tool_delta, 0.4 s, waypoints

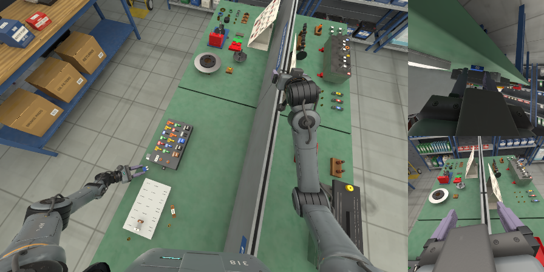R 343 463 450, 23 49 84, 97 -9 -22, 94. L -403 947 134, 72 59 36, -44 0 90, 37. Base. Camera 974, 0 93 36, 100 0 0

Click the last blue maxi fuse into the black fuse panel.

R500500500 L508500505500500500500 B500500500
